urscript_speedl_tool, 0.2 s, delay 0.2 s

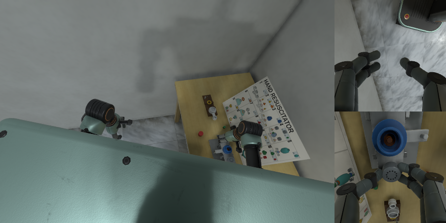R 326 812 202, -6 99 8, -99 -5 -15, 23, tips 0 -20 145, 12 20 146, -12 19 146. L -227 687 211, 0 100 0, -3 0 -100, 34, tips 0 26 145, 12 -25 147, -12 -25 146. Base. Camera 1605, 0 91 42, 100 0 0

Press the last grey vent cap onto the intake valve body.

speedl(in_tool([-0.001, -0.001, -0.003, 0.00, 0.00, 0.00]), a=5) # right
rq_move(189) # right
set_thumb([0.000, -0.018, 0.001]) # right
set_index([0.000, 0.018, 0.001]) # right
set_middle([0.000, 0.019, 0.002]) # right
speedl(in_tool([0.000, 0.000, 0.000, 0.00, 0.00, 0.00]), a=5) # left
rq_move(186) # left
set_thumb([0.000, 0.000, 0.000]) # left
set_index([0.000, 0.000, 0.000]) # left
set_middle([0.000, 0.000, 0.000]) # left
set_base([0.000, 0.000, 0.00])
